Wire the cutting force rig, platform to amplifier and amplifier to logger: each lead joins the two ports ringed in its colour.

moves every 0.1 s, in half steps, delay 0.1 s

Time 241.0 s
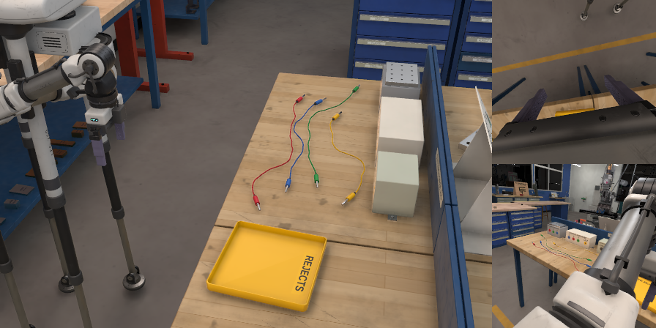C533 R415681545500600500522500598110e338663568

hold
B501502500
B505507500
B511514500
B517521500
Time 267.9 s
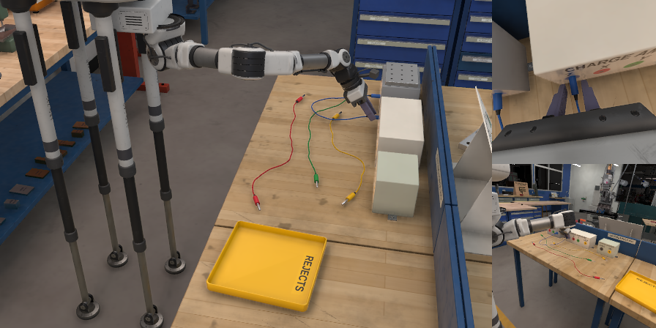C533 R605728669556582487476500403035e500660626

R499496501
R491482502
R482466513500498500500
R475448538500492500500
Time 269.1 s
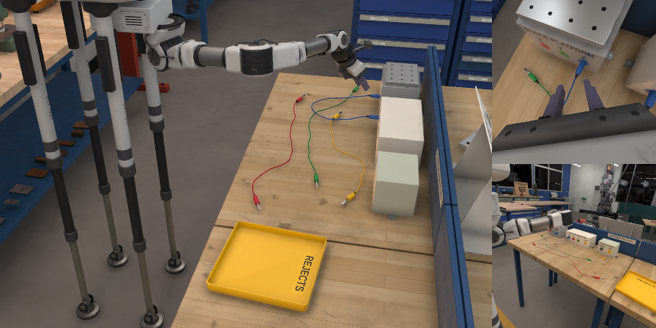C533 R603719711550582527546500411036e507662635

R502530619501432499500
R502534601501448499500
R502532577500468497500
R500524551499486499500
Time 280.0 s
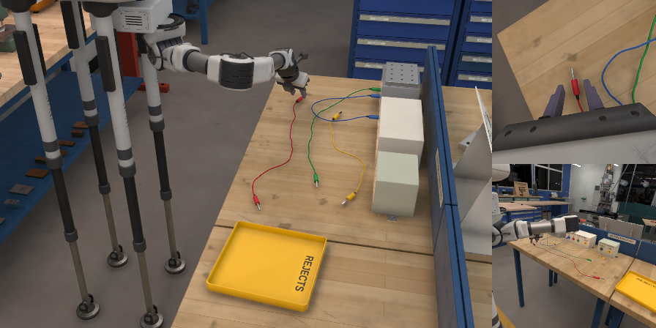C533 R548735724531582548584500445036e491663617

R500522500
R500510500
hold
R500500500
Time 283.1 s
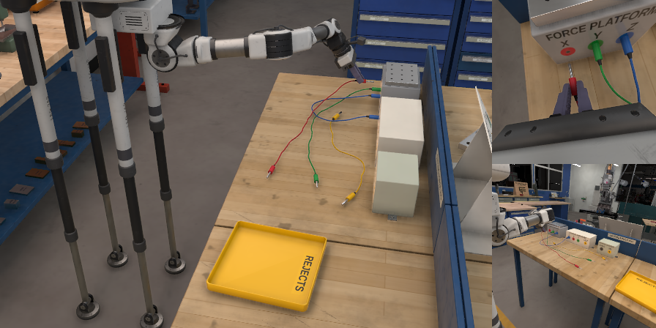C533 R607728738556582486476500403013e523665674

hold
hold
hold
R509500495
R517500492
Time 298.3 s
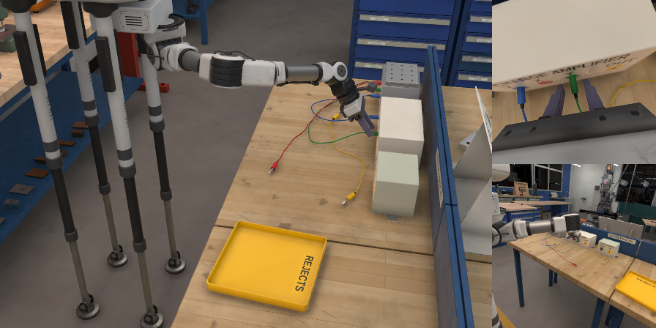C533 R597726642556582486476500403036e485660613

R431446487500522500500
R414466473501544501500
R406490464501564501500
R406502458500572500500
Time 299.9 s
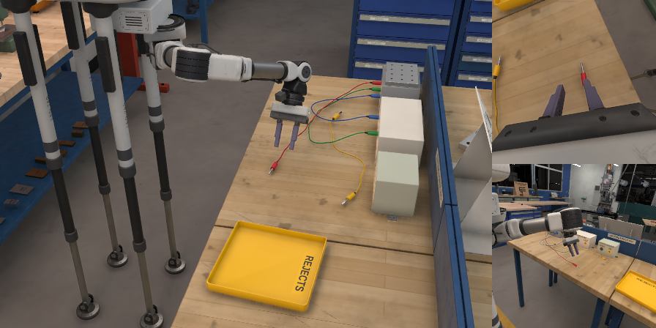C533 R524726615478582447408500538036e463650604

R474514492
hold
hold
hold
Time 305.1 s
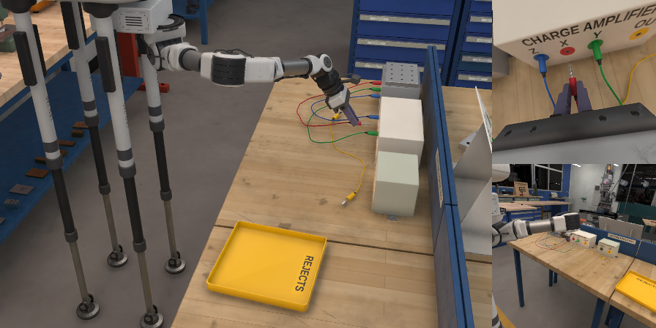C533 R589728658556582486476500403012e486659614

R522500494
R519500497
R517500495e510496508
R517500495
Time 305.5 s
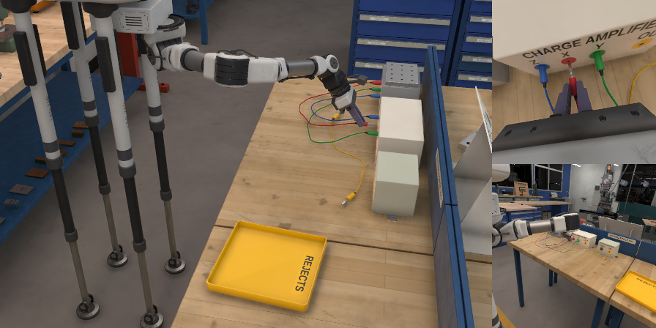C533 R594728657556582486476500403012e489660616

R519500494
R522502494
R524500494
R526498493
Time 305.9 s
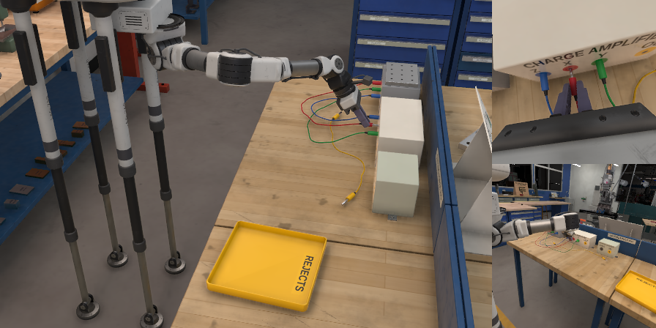C533 R597729656555582486476500403012e491660617

R529498493
R530498492
R534500490
R527500492
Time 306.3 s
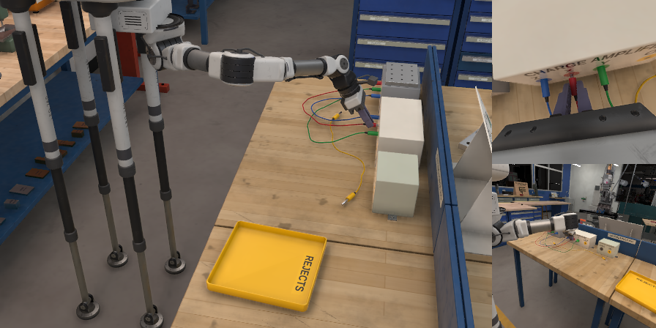C533 R600728656554583486476500403012e493661619

hold
hold
R512500495
R506500497
R500500500
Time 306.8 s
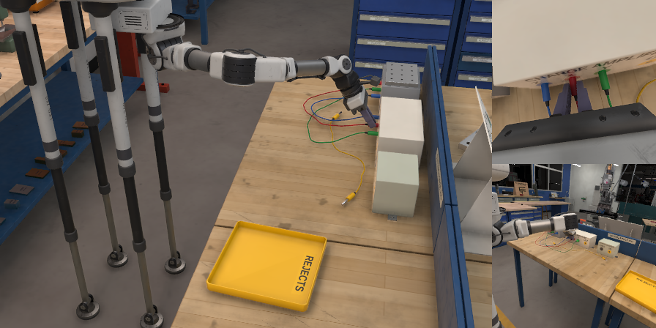C533 R602728655554583486476500403012e494662620

R496500501
hold
hold
R500498500500500500500
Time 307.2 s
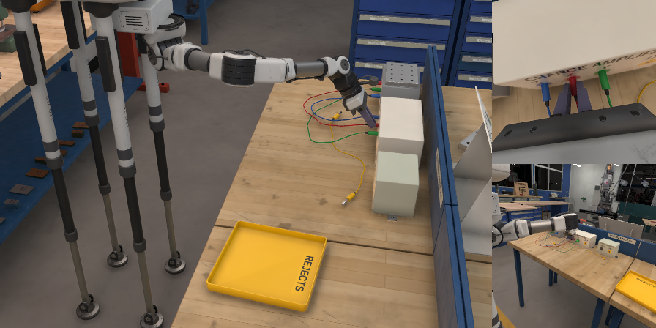C533 R602728655556582486476500403012e493661619

hold
hold
hold
R499500501500500500524
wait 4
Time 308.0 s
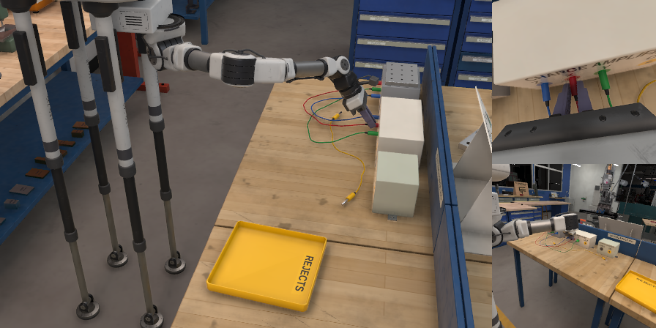C533 R602728655556582486476500403020e493662619

hold
R499498499
R494488500
R484476501
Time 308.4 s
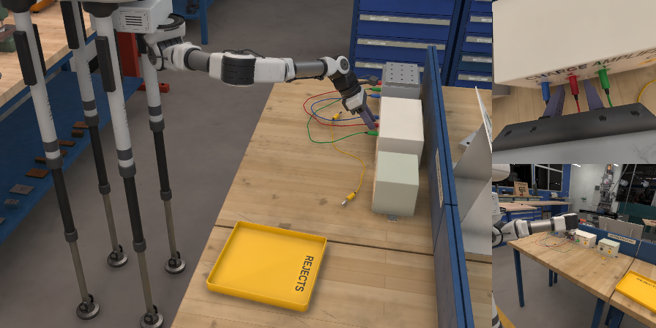C533 R601728655556582486476500403036e493661619

R471456486500502500500
R459442467500508500512
R457456428500528497500
R460482390499548496500
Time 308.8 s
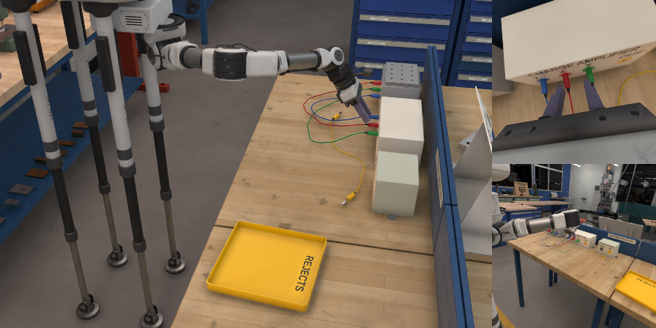C533 R595718651556581483471500404036e487656616

R463500369496562496500
R463506366496566496500
R463504366495568494500
R463504366495570494500e500498500
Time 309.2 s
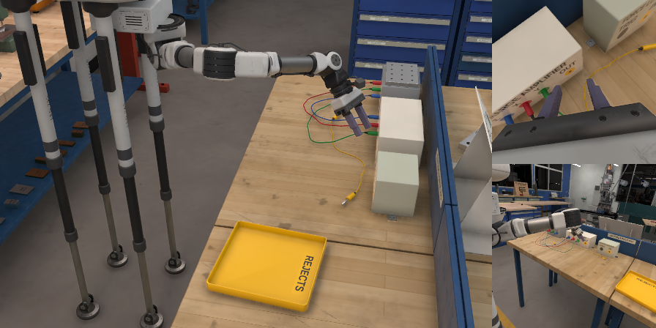C533 R587718623545579459433500426048e480653612

R463506369493570495500
R463508369493568498500
R461516373493568498500
R461524379493564498500
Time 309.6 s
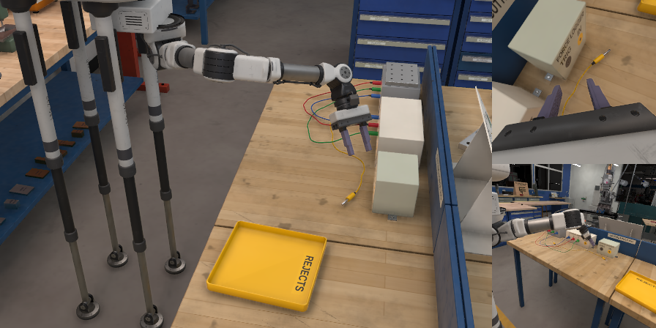C533 R579720595521576438405500468048e481654611

R466532396493550498500
R470534416494532500500
R480528442497516500500
R489520467
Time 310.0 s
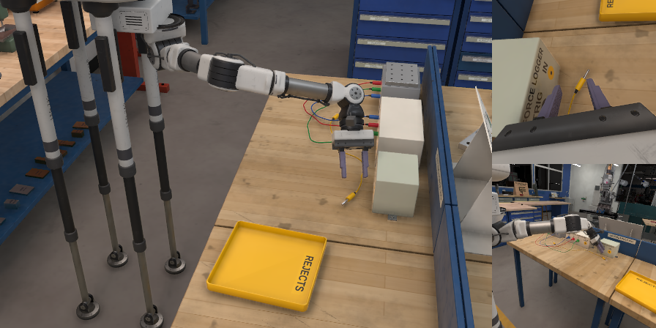C533 R572726575500573432400500500048e484661612

R495510486
R497504494
hold
R500500500
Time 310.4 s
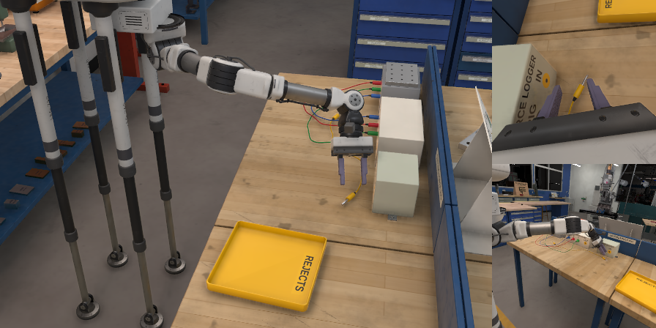C533 R571728572500573432400501501048e484663612

hold
hold
hold
R503500500
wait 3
R500514500
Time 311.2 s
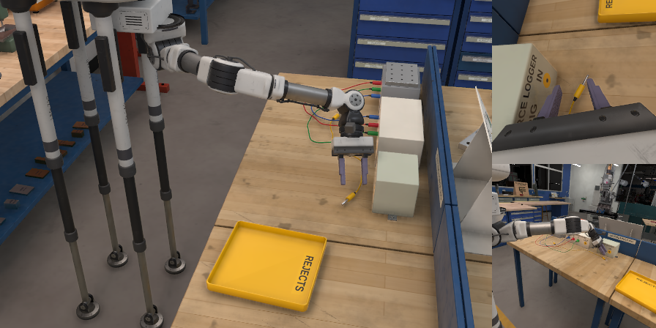C533 R571728572500573432400501501048e484663612

R500532500
R499544501
R500544500
R501536501499498501500
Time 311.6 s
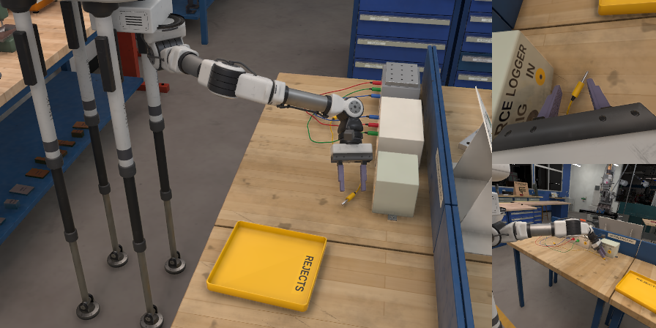C533 R571735572500573432400501501048e485666612

R501524501
R500510500500500500500
hold
hold
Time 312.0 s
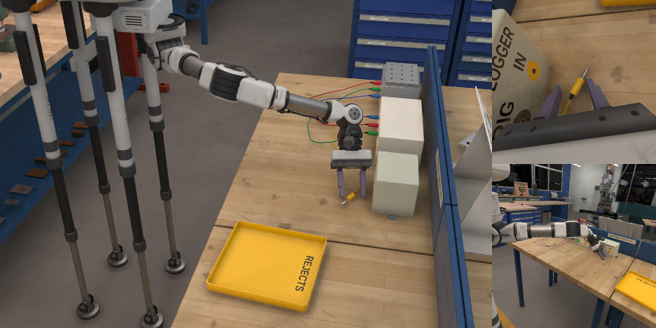C533 R571739572500573432400500500048e486669612

R500500500500500500460
R500500500500500500460
R500500500500500500460
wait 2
R500500500500500500467
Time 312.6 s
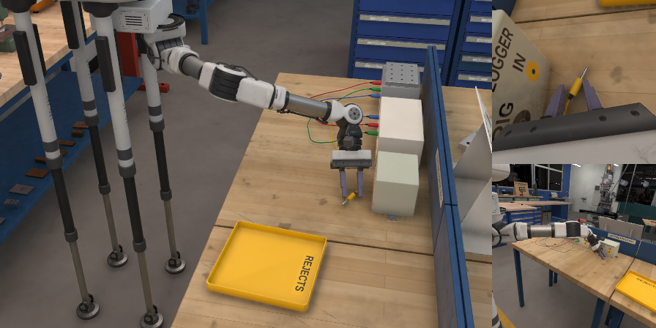C533 R571739572500573432400500501025e485669612

hold
hold
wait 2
R494488497
R485472492
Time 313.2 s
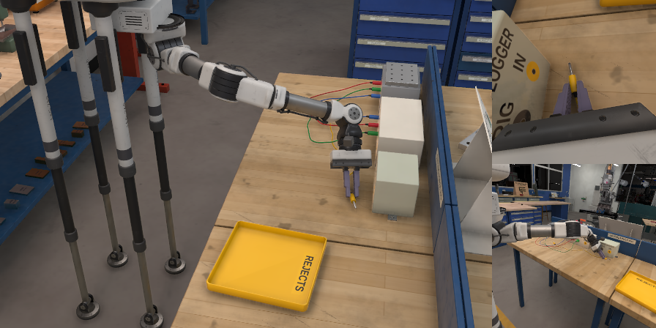C533 R571739572500573432400500501012e485669612

R467450473
R452440452
R437450427501500501500
R431470409
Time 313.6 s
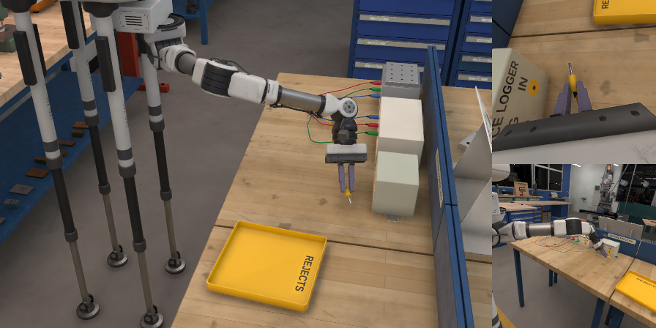C533 R565730566500573431400500500012e478663608

R429484394
R431492390
R431494390
R431496393500498500500
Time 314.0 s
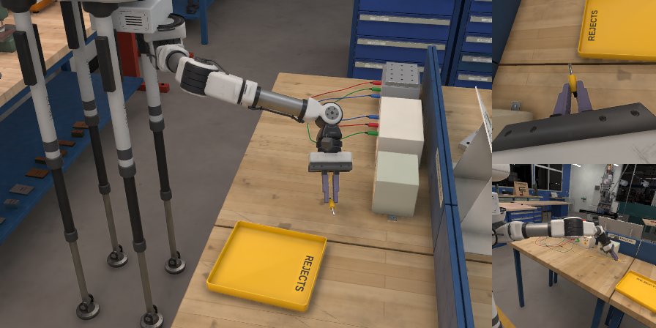C533 R550725545499573432400500500012e465660602

R433496393500484500500
R436496393500468500500
R443496398499454499500
R457496407500446497500
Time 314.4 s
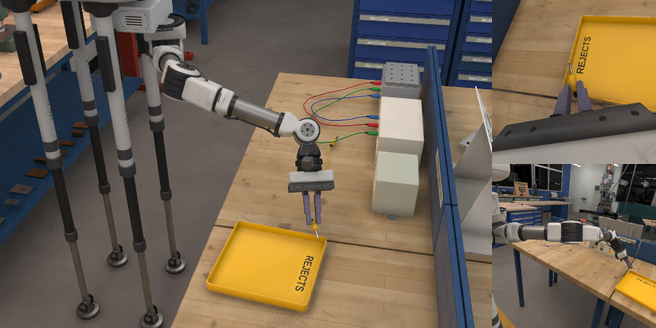C533 R536724522507574433401499489012e452662598

R491496424500448500500
R531496448500454500500
R568500492499452499500
R582502534499446499500
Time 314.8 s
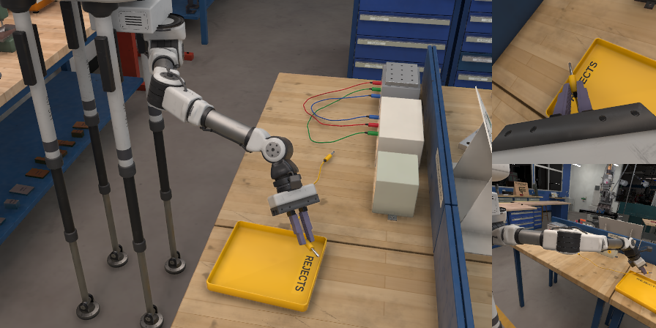C533 R533724506531574440411500455012e445668597

R574502579500440500500
R553502606500436500500
R538504622500434500500
R533504626501436499500
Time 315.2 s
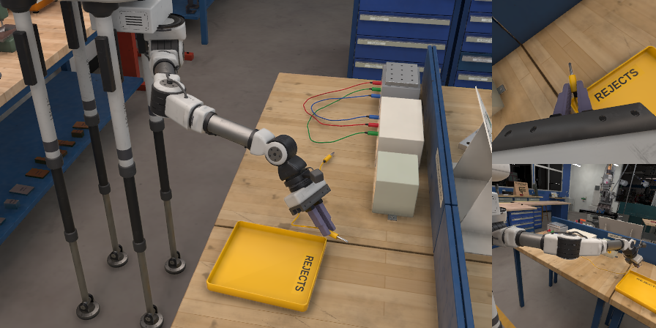C533 R548724520553573457437499422012e443672596

R533506629503444500500
R534506631501456501500
R534506631501474501500
R533506624
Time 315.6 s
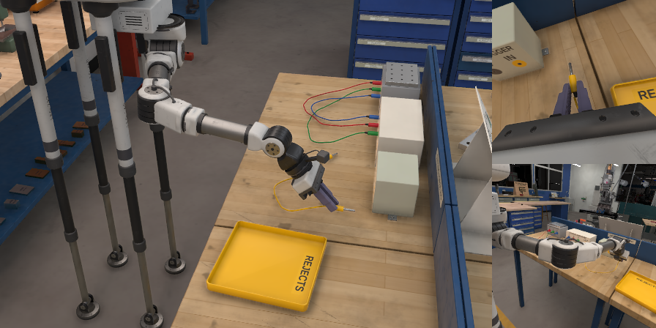C533 R555725546565573480472499404012e435675596

R533508605
R534510580
R532512547
R526510520
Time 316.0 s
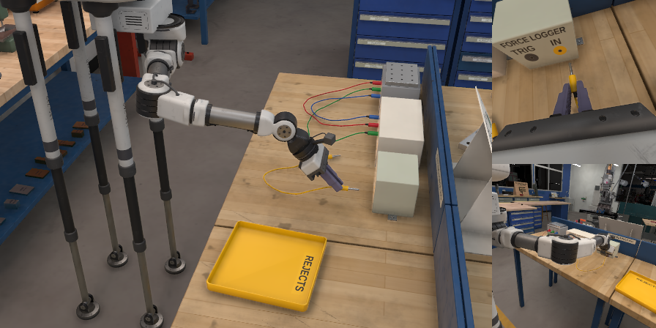C533 R562726568566573484476500403012e436671596

R514508504
hold
hold
hold
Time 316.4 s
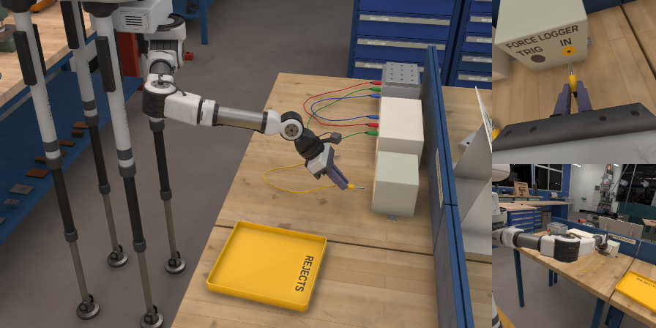C533 R565728570566573484476500403012e439672596

hold
R510498496
R520498493500502500500
R525498491500504500500
R522498491
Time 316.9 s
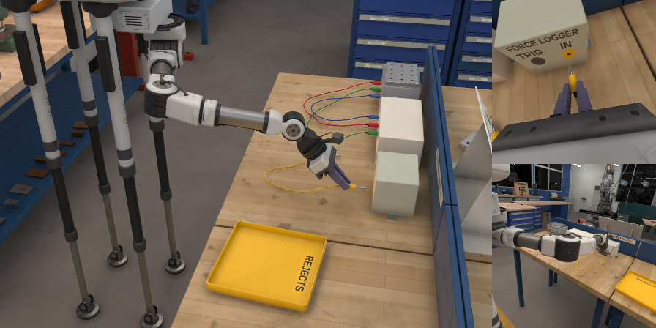C533 R567728570566573484476500403012e441672596

R519498494
R516498497
R517500495
R520500495
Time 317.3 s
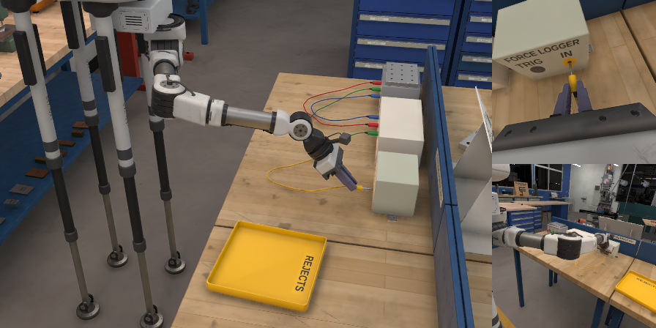C533 R571728568566573483475500403012e445672596

R523500496
R523500493
R526498493
R529498493
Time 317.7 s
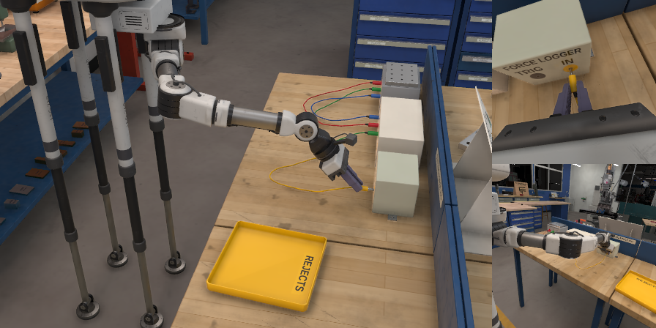C533 R575728568565574483475500403012e450673597

R529500493
R534500490
hold
R519498494
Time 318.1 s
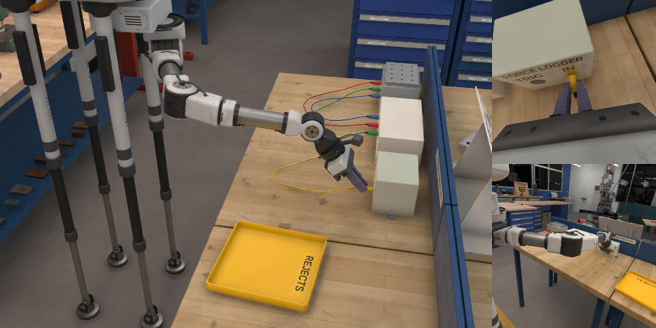C533 R578728567564575484475500403012e454674598

hold
hold
R511498498
R506498497
R500498500
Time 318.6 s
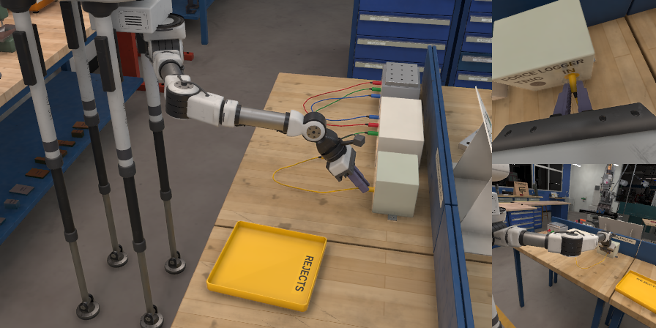C533 R579728567564575483475500403012e455674598

R497498500
R496498501
hold
hold
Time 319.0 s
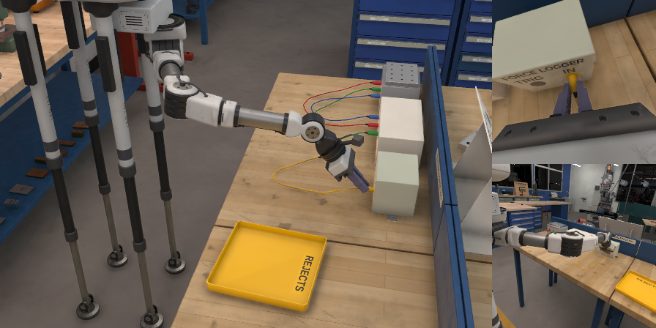C533 R579728567566573483475500403012e453674598

R500498500
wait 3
R497500500500500500524
hold
hold
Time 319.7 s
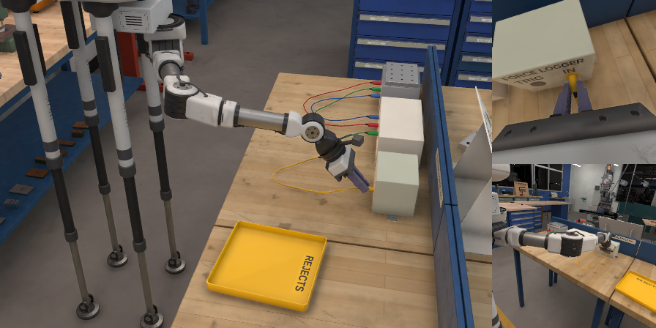C533 R579728567566573483475500403012e453674598

hold
hold
R500500500
R499494501
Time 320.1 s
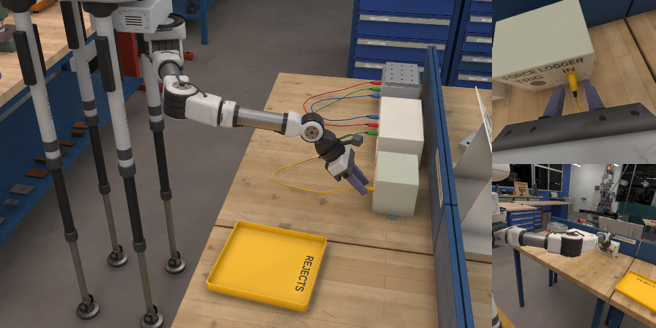C533 R579728567566573483475500403036e453674598

R491482502
R478466512
R466448534500498500500
R463448563500494503500
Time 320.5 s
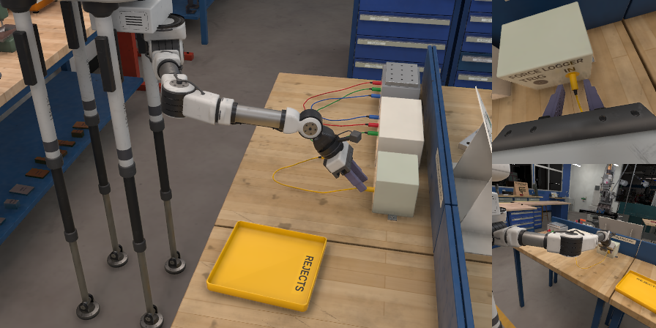C533 R576724568566573483475500403036e451672597

R467472597503486506500
R472498622504480510500
R473510632502478511500
R473516632502480511500
